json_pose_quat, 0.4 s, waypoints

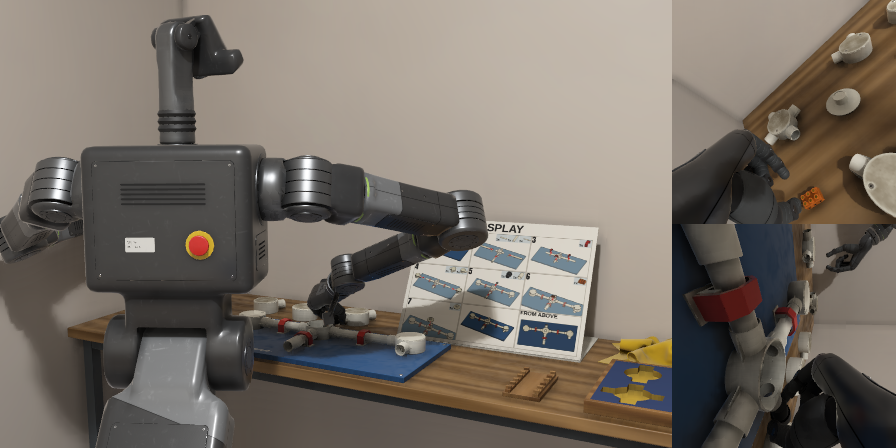R 490 -218 37, 66 -27 -70, 40 92 2, 10, tips 16 29 124, 16 63 125, 7 45 63, -10 42 56, -22 42 51. L 629 301 77, 1 1 -100, -87 49 0, 13, tips 15 -27 125, 15 -66 125, 6 -44 74, -10 -40 66, -22 -39 60. Base. Camera -1348 -410 540, 98 10 -15, 10 -100 -1
{"right": {"position": [0.490, -0.218, 0.037], "rotation": [0.382, 0.193, 0.901, -0.070], "gripper": 0.010, "thumb": [0.016, 0.029, 0.124], "index": [0.016, 0.063, 0.125], "middle": [0.007, 0.045, 0.063], "ring": [-0.010, 0.042, 0.056], "little": [-0.022, 0.042, 0.051]}, "left": {"position": [0.629, 0.301, 0.077], "rotation": [0.007, -0.503, 0.864, 0.004], "gripper": 0.013, "thumb": [0.015, -0.027, 0.125], "index": [0.015, -0.066, 0.125], "middle": [0.006, -0.044, 0.074], "ring": [-0.010, -0.040, 0.066], "little": [-0.022, -0.039, 0.060]}, "base": [0.000, 0.000, 0.000]}

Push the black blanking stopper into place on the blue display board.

{"right": {"position": [0.491, -0.217, 0.034], "gripper": 0.000, "thumb": [0.017, 0.040, 0.121], "index": [0.017, 0.051, 0.122], "little": [-0.021, 0.041, 0.051]}, "left": {"position": [0.629, 0.302, 0.077], "rotation": [0.006, -0.503, 0.864, 0.004], "index": [0.016, -0.066, 0.126], "middle": [0.006, -0.044, 0.075], "little": [-0.021, -0.039, 0.059]}, "base": [0.000, 0.001, 0.001]}
